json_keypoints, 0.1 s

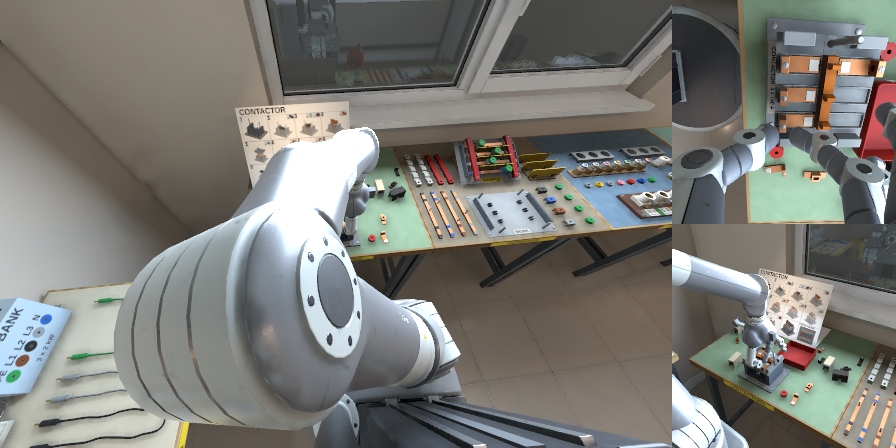R 408 93 127, 6 1 -100, 100 6 6, 9, tips 0 -17 176, 30 94 176, 0 15 178, -30 97 176. Base. Head -3 56. Camera 11 152 702, 56 -3 -83, -6 -100 0
{"arm": {"points": [401.0, 91.9, 246.7, 393.7, 92.3, 126.0, 422.8, 93.9, 127.8], "thumb": [0.0, -17.3, 175.7], "index": [30.3, 94.3, 175.9], "middle": [0.0, 15.2, 178.0], "ring": [-30.3, 96.9, 175.8]}, "base": [0.0, 0.0, 0.000], "head": [-0.060, 0.974]}

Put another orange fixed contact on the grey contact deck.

{"arm": {"points": [404.8, 70.7, 275.6, 394.2, 70.5, 154.7, 429.7, 73.5, 156.9], "thumb": [0.0, -21.3, 175.7], "index": [30.3, 109.3, 167.9], "middle": [0.0, 19.2, 178.0], "ring": [-30.3, 112.9, 166.8]}}
